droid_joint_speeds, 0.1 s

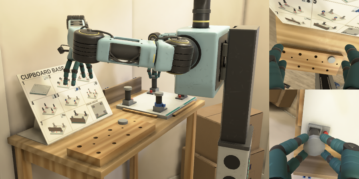R joints 53 85 -56 86 -93 86 90, 423 -535 89, 0 -1 -100, -1 100 -1, 19, tips 19 -17 130, 19 18 130, -19 21 131, -19 -20 131. L joints 97 31 -86 86 -84 99 -35, 513 122 208, 0 0 -100, 0 -100 0, 112, tips 19 66 131, 19 -66 131, -19 -66 131, -19 66 131. Torso joints 740. Base. Camera -196 1178 512, 39 -88 -27, -92 -40 0

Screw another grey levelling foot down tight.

[-0.06, 0.03, 0.05, 0.02, 0.04, -0.04, 1.94, 0.96, 0.000, 0.000, 0.000, 0.000, 0.000, 0.000, 0.000, 0.000, 0.000, 0.000, 0.000, 0.000, 0.00, 0.00, 0.00, 0.00, 0.00, 0.00, 0.00, 0.00, 0.000, 0.000, 0.000, 0.000, 0.000, 0.000, 0.000, 0.000, 0.000, 0.000, 0.000, 0.000, 0.000, 0.000, 0.000, 0.00]
